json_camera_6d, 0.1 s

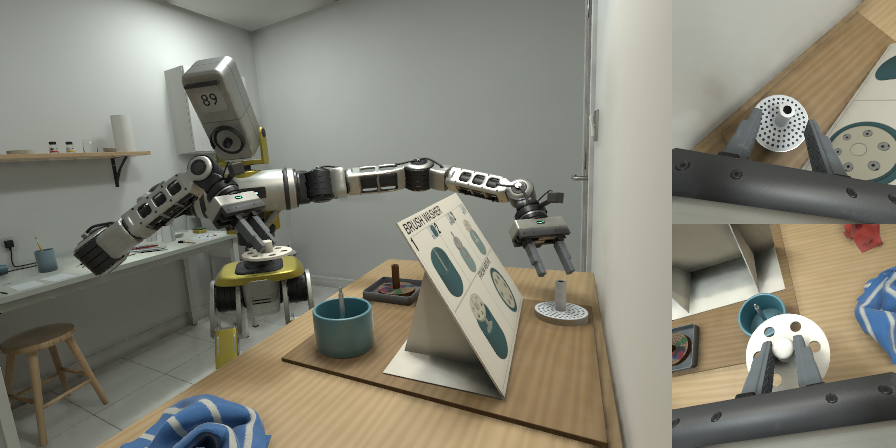R -143 38 750, 65 71 -25, -52 18 -83, 23. L 476 98 814, 7 83 -56, -100 9 0, 50. Base. Camera 375, -9 -98 -16
{"right": {"position": [-0.143, 0.038, 0.750], "rotation": [0.549, -0.675, -0.493, -0.521, 0.184, -0.833], "gripper": 0.023}, "left": {"position": [0.476, 0.098, 0.814], "rotation": [-0.048, -0.554, -0.831, -0.996, 0.089, -0.002], "gripper": 0.050}, "base": [0.000, 0.000, 0.000]}

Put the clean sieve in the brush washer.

{"right": {"position": [-0.143, 0.038, 0.750], "rotation": [0.549, -0.674, -0.494, -0.521, 0.185, -0.833], "gripper": 0.000}, "left": {"position": [0.476, 0.120, 0.801], "rotation": [-0.049, -0.553, -0.832, -0.996, 0.090, -0.001], "gripper": 0.047}, "base": [0.000, 0.000, 0.000]}
